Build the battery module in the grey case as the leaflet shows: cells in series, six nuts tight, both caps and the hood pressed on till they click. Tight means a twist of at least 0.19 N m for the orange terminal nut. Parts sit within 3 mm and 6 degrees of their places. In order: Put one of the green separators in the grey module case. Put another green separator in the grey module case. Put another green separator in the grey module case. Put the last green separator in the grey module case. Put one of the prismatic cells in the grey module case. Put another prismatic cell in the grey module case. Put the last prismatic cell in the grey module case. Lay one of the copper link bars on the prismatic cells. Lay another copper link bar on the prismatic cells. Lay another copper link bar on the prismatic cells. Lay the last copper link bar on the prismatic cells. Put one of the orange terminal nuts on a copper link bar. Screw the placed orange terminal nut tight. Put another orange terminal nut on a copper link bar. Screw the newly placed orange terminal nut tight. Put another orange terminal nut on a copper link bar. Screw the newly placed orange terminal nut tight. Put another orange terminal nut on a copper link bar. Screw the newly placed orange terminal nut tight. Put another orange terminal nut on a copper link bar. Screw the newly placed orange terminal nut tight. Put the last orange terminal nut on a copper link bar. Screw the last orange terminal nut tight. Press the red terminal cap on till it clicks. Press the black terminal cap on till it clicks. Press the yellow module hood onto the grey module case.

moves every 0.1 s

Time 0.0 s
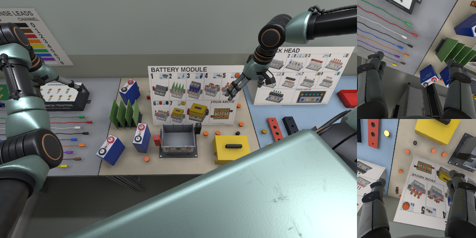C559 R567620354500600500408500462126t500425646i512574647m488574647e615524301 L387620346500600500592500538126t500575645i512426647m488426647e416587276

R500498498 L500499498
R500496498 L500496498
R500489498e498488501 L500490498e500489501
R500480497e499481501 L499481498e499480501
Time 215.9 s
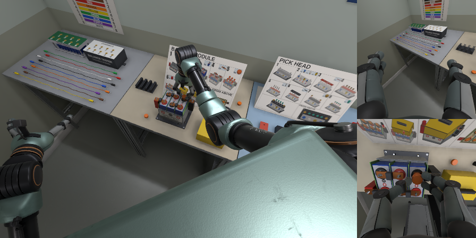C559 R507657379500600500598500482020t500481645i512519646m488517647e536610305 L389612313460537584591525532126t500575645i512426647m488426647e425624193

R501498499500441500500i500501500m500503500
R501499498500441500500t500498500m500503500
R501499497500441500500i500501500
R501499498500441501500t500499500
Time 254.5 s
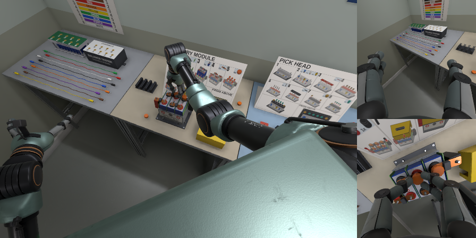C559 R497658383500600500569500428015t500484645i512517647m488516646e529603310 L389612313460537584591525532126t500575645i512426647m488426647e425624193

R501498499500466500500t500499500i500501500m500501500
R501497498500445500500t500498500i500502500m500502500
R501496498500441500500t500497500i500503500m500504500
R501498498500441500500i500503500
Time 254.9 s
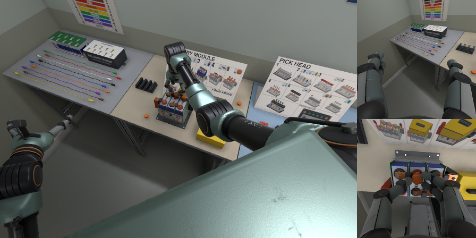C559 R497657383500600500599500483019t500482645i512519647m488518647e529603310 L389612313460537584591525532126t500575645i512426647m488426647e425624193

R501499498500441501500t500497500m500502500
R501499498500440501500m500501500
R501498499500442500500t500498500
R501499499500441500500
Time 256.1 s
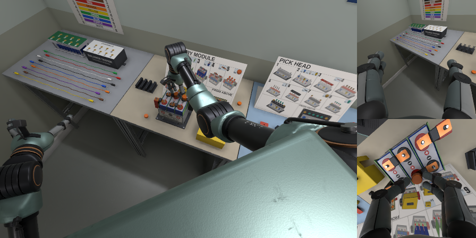C559 R498657382500600500427500568025t500479646i512521647m488520647e529604309 L389612313460537584591525532126t500575645i512426647m488426647e425624193

R501499500500440500500
R501499500500441500500
R501499500500440500500
R501499500500441500500
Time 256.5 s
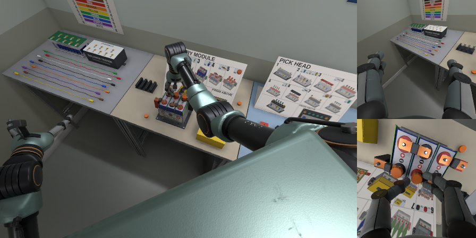C559 R498657383500600500400500490025t500479646i512521647m488520647e529604310 L389612313460537584591525532126t500575645i512426647m488426647e425624193

R501499500500440500500
R501499499500441500500
R500500499500440501500
R500501499500440501500t500504500i500496500m500497500
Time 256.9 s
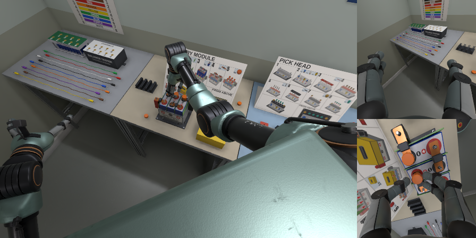C559 R497657383500600500442500418025t500479646i512521647m488520647e529604310 L389612313460537584591525532126t500575645i512426647m488426647e425624193

R500501500500440500500t500505500i500494500m500495500
R500500499500443500500t500505500m500495500
R500499499500461500500t500505500i500497500m500495500
R501499499500483500500t500502499i500497499m500499499
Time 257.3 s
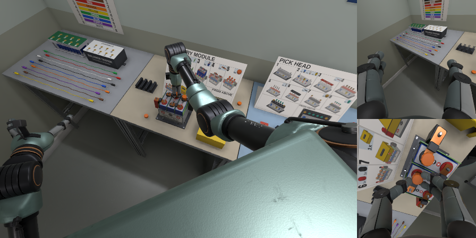C559 R497658383500600500514500401017t500483646i512517647m488516647e529603310 L389612313460537584591525532126t500575645i512426647m488426647e425624193

Rt500505498i500495498m500497499
R501500499t500507497i500493497m500496498
R501500499501502500500
R501499499501519500500i500493498m500495499
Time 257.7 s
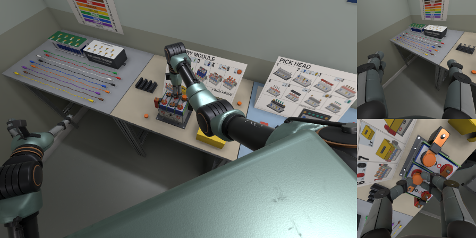C559 R497658383500600500517500401015t500484645i512517647m488516646e529603310 L389612313460537584591525532126t500575645i512426647m488426647e425624193

R502499499500542500500
R502499499500556500500
R502499499500558500500m500495498
R501500498500559500500t500508497i500492498m500494498
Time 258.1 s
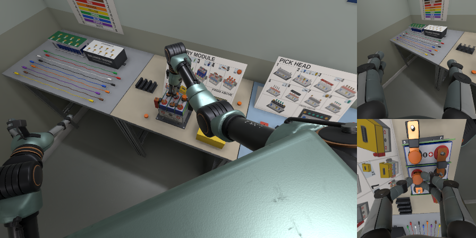C559 R497658383500600500449500414015t500484645i512516647m488515647e529604310 L389612313460537584591525532126t500575645i512426647m488426647e425624193

R501499498500559500500t500509496i500492497
R501499498500558500500t500510496i500491497m500494498
R501500498500559500500
R501500498500560500500i500492497
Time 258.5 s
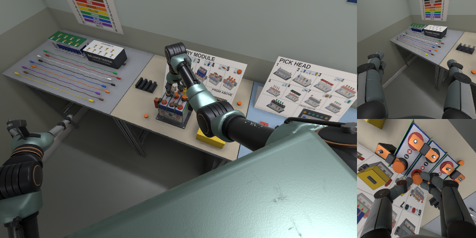C559 R498658383501600500402501481014t500484645i512516647m488515646e529604310 L389612313460537584591525532126t500575645i512426647m488426647e425624193

R500499498500560500500
R500499498500559500500
R500499498500559500500
R499500498501560500500
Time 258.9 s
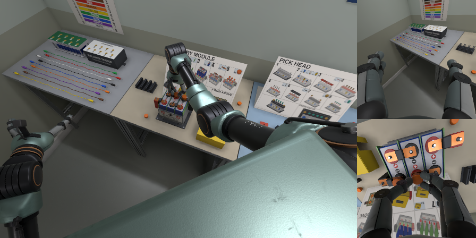C559 R498658383501600499422501562014t500484645i512516647m488515646e529604310 L389612313460537584591525532126t500575645i512426647m488426647e425624193

R499500499501559500500
R499499499500559500500
R499499499500560501500
R499500500501560500500
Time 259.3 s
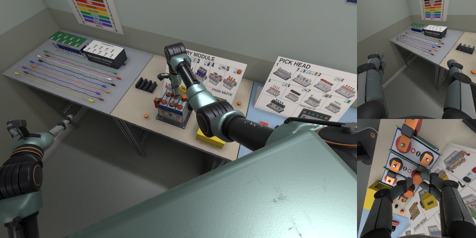C559 R497658382500600499495501600014t500484645i512516647m488515646e529604310 L388612313460537584591525532126t500575645i512426647m488426647e425624193

R499500500501560500500
R499499500500559500500
R500499500500559500500
R500499501500559500500
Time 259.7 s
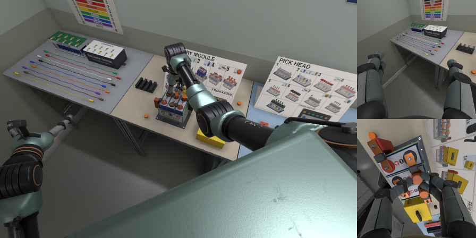C559 R497658383500600499572501569014t500484645i512516647m488515646e529604310 L388612313460537584591525532126t500575645i512426647m488426647e425624193

R500500501501560500500
R500499500501559500500
R501499500500559500500
R501500501500559500500
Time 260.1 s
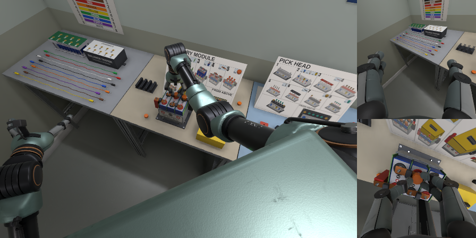C559 R497658383499600500600500490014t500485645i512516647m488515646e529604310 L388612313460537584591525532126t500575645i512426647m488426647e425624193

R501500501500559499500
R501499500500559499500
R501499500500534500500t500504499i500496499m500496499
R501499499500488500500t500499500i500499500m500499500
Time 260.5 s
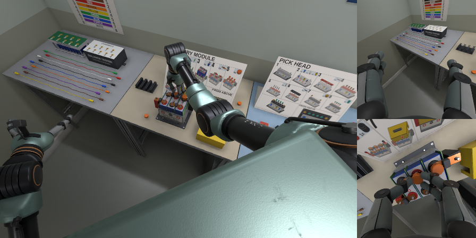C559 R497658383500600500568500427014t500485645i512516647m488515647e529603310 L389612313460537584591525532126t500575645i512426647m488426647e425624193

R501498499500454500500t500498500i500501500m500501500
R501497498500442500500t500497500i500502500m500503500
R501496499500441500500t500497500i500504500m500505500
R501498498500441501500i500503500
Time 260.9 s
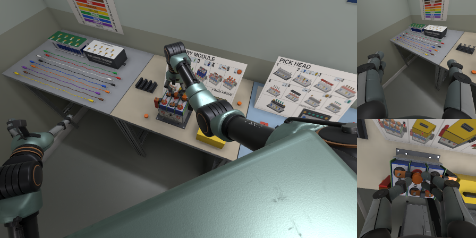C559 R497657383500600500600500491020t500481645i512519647m488518647e529603310 L389612313460537584591525532126t500575645i512426647m488426647e425624193

R501498498500440501500t500498500
R501499498500441500500t500498500
R501499498500441500500
R501499498500440500500
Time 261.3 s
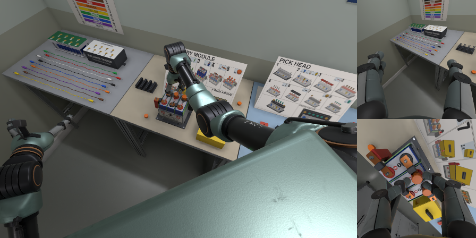C559 R497657382500600500572500569025t500479645i512520647m488521647e528604310 L389612313460537584591525532126t500575645i512426647m488426647e425624193

R501499499500440501500
R501499499500440501500
R502499499500441500500
R502499499500440500500
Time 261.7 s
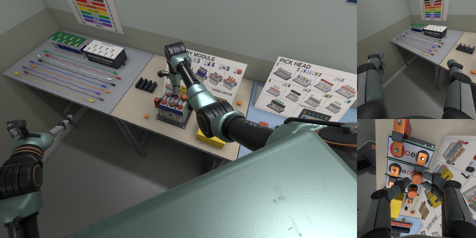C559 R497657382500600500495500600025t500479645i512520647m488521647e529604309 L389612313460537584591525532126t500575645i512426647m488426647e425624193

R502499499500441500500
R502499499500441500500
R502499499500441500500
R501499500500440500500
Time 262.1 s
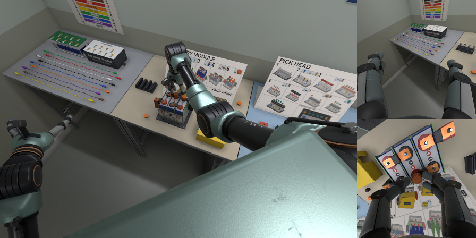C559 R498657382500600500421500562025t500479645i512520647m488521647e529604309 L389612313460537584591525532126t500575645i512426647m488426647e425624193

R501499500500440500500
R501499500500441500500
R501499500500441501500
R500499500500442501500
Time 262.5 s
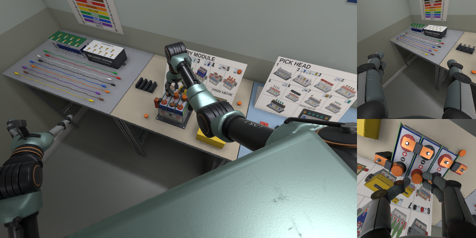C559 R498657383500600500402500482025t500479645i512520647m488521647e529604309 L389612313460537584591525532126t500575645i512426647m488426647e425624193

R500499500500440500500
R500499499500440500500
R500500499500440500500
R500501499500440500500t500504500i500494499m500495500
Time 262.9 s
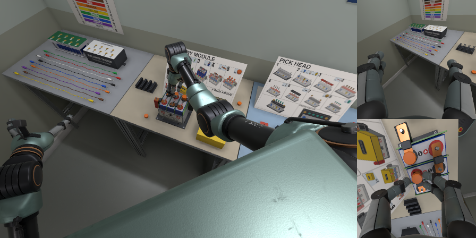C559 R497657383500600500449500414025t500479645i512520647m488521647e529603310 L389612313460537584591525532126t500575645i512426647m488426647e425624193

R500501499500441500500
R500501499500447500500t500504501i500494500m500494500
R501500499500468500500t500504500i500499500m500494500
R501499499500489500500t500501500m500499500
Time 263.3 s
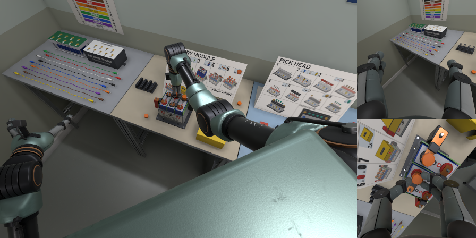C559 R497658383500600500516500401017t500482646i512517647m488515647e529603310 L389612313460537584591525532126t500575645i512426647m488426647e425624193

Rt500504498i500495498m500498499
Rt500507497i500493497m500496498
hold
Ri500493498m500495498
R502500499m500495498
hold
Rt500507498i500493498
Rt500508497m500494498
Rt500509497i500492497
R502500499500501500500i500491497m500493498
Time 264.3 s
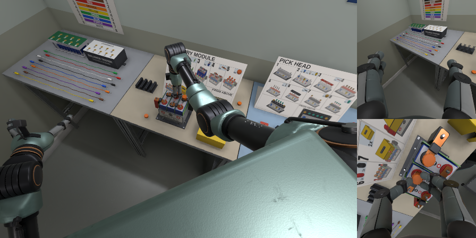C559 R497658383500600500517500402014t500484645i512516647m488514646e529603310 L389612313460537584591525532126t500575645i512426647m488426647e425624193

R502500499501517500500
R503500499501540500500
R503500499500554500500
R503500499500560500500
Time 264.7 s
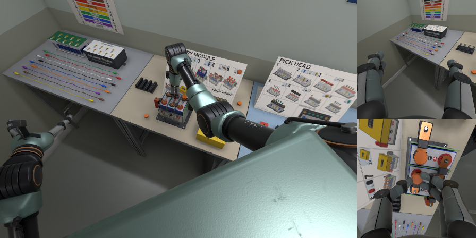C559 R498658383500600500472500404014t500484645i512515646m488514646e529604310 L389612313460537584591525532126t500575645i512426647m488426647e425624193

R502500499500561500500
R502500499500559500500
R501500498500561501500
R501500498500561500500
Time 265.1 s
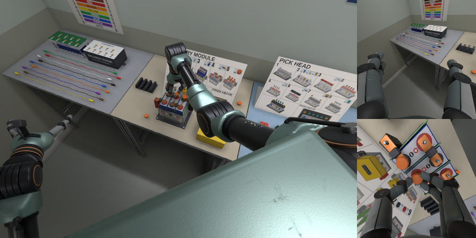C559 R498658383500600500409500460014t500484645i512515646m488514646e529604310 L389612313460537584591525532126t500575645i512426647m488426647e425624193

R502500498500559500500
R501500498500559500500
R501500498500560500500
R501500498500559500500
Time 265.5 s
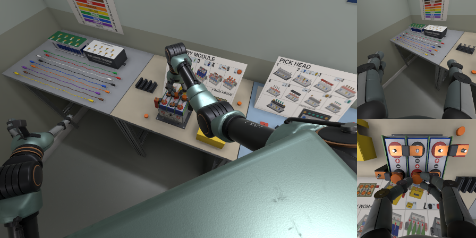C559 R498658383501600500409501542014t500484645i512515646m488514646e529604310 L389612313460537584591525532126t500575645i512426647m488426647e425624193

R500500498500559500500
R500500498500560500500
R500500498500560500500
R500500499500560500500
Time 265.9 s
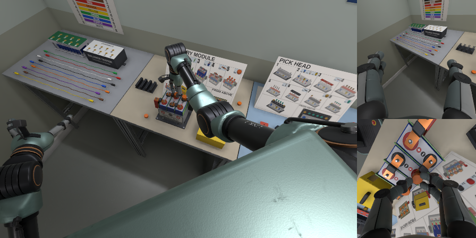C559 R498658382501600500473501596014t500484645i512515646m488514646e529604310 L389612313460537584591525532126t500575645i512426647m488426647e425624193

R499500499501559500500
R499500499501559500500
R500500500501560500500
R500500500500560501500
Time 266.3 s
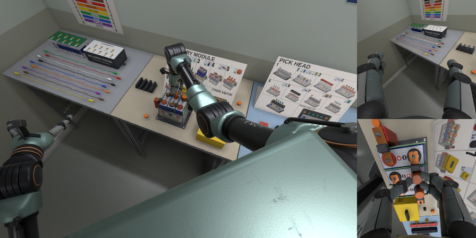C559 R497658383501600500555500584014t500484645i512515646m488514646e529604310 L389612313460537584591525532126t500575645i512426647m488426647e425624193

R500500500500559501500
R500500501500560500500t500508497i500493498m500495498
R500500501500560500500t500505498i500496499m500498499
R501500501501560500500
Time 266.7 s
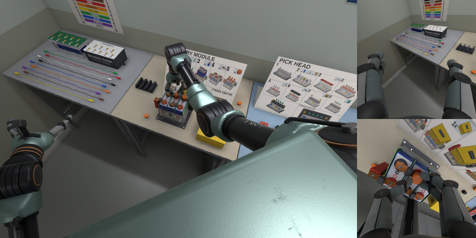C559 R497658383500600499599500514014t500484645i512515647m488514646e529604310 L389612313460537584591525532126t500575645i512426647m488426647e425624193

R501500501501559500500
R501500501500558500500
R501500501500559500500
R502499500500539500500t500503499i500497499m500498499
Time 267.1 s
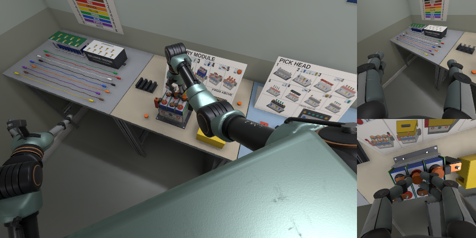C559 R497658383500600500576500435015t500483645i512515647m488515646e529604310 L389612313460537584591525532126t500575645i512426647m488426647e425624193

R501499500500494500500t500501500i500499500m500499500
R501498499500457500500t500498500i500501500m500501500
R501497499500443500500t500497500i500503500m500503500
R501496499500441500500t500496500i500504500m500504500
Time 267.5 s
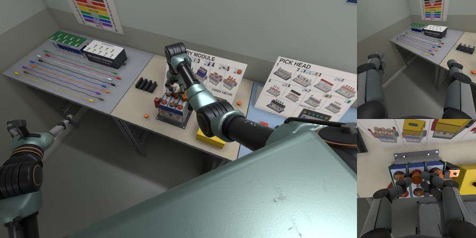C559 R497658383500600500595500469018t500481645i512517647m488516646e529604310 L389612313460537584591525532126t500575645i512426647m488426647e425624193

R501497499500441500500m500504500
R500498498500441500500i500503500m500504500
R500499498500441501500
R501498498500440501500
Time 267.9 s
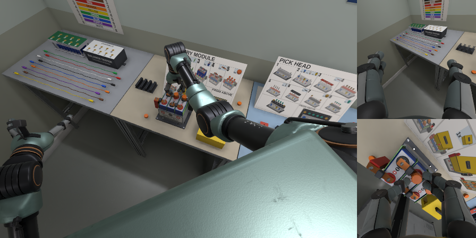C559 R497657383500600499586500551025t500479645i512521647m488520646e529604310 L389612313460537584591525532126t500575645i512426647m488426647e425624193

R502499499500441500500
R502499499500442500500
R501499499500440500500
R501499499500441501500
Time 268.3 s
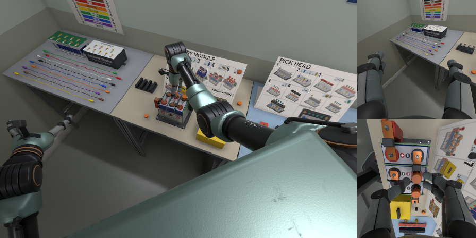C559 R497657383500600500518500598025t500479645i512521647m488521647e529604309 L389612313460537584591525532126t500575645i512426647m488426647e425624193

R501499498500441501500
R502499499500441500500
R502499499500441500500
R501499500500440500500
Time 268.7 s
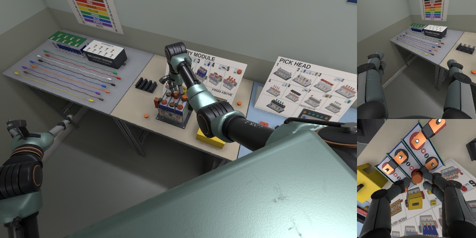C559 R498657382500600500438500578025t500479645i512521647m488521647e529604309 L389612313460537584591525532126t500575645i512426647m488426647e425624193

R501499500500441500500
R501499500500441500500
R501499499500441500500
R501499499500441500500
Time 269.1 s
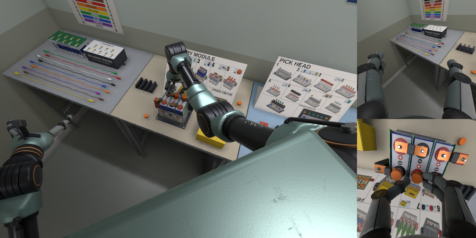C559 R498657383500600500400500504025t500479645i512521647m488521647e529604309 L389612313460537584591525532126t500575645i512426647m488426647e425624193

R501499499500441500500
R501499500500441501500
R500499500500441501500
R500501500500440500500
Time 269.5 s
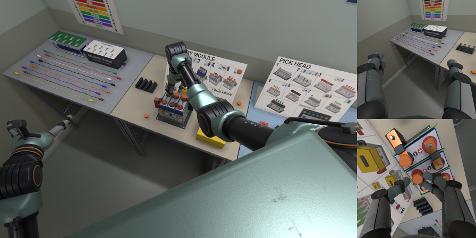C559 R498657383500600500431500428025t500479645i512521647m488521647e529604310 L389612313460537584591525532126t500575645i512426647m488426647e425624193

R500502499500440500500t500505500i500494500m500495500
R500501499500441500500
R500500499500446500500t500505500i500494500m500495500
R500500499500466500500t500505500i500494500m500495500
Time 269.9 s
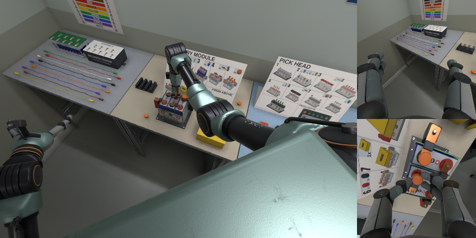C559 R497658383500600500507500400017t500483646i512517647m488517647e529603310 L389612313460537584591525532126t500575645i512426647m488426647e425624193

Rt500502499i500497499m500499500
Rt500505498i500494498m500497499
Rt500509496i500492496m500494497
Rt500510496
Rt500510496i500491497m500494498
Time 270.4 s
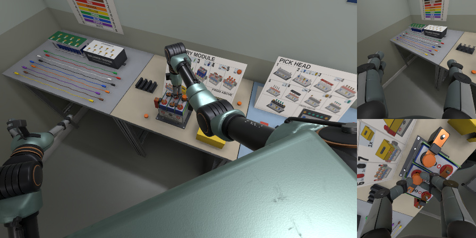C559 R497658383500600500517500401014t500484645i512515647m488515646e529603310 L389612313460537584591525532126t500575645i512426647m488426647e425624193

R501499499501514500500
R502499499501536500500
R502500499500551500500t500509497m500493498
R502500499500557500500
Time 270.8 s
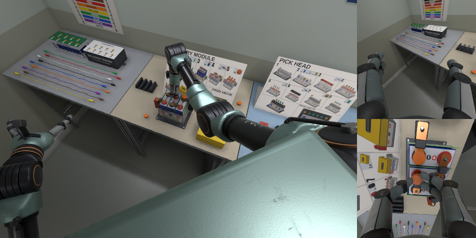C559 R498658383500600500465500406014t500484645i512515647m488515646e529604310 L389612313460537584591525532126t500575645i512426647m488426647e425624193

R501500499500557500500
R501500499500557500500
R501500499500556500500
R501500499500557500500
